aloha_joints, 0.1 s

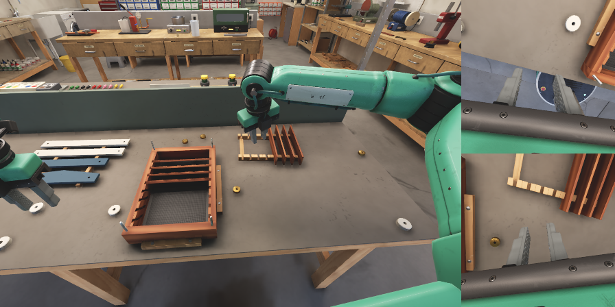R joints 101 38 -95 103 -95 94 -130, 608 -189 165, 18 -16 -97, 23 -95 20, 25. L joints 101 74 -89 124 100 -98 50, 447 360 178, 0 -1 -100, 0 -100 1, 45. Torso joints 604. Base. Head -10 42. Camera 137 -14 542, 73 -13 -67, -17 -98 0
[1.770, 1.299, -1.545, 2.164, 1.741, -1.712, 0.878, 0.41, 1.770, 0.668, -1.662, 1.806, -1.652, 1.635, -2.267, 0.23, 0.604, 0.000, 0.000, 0.000, -0.174, 0.734]

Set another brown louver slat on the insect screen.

[1.770, 1.299, -1.545, 2.164, 1.741, -1.713, 0.878, 0.41, 1.751, 0.734, -1.626, 1.690, -1.556, 1.648, -2.214, 0.23, 0.604, 0.000, 0.000, 0.000, -0.173, 0.734]
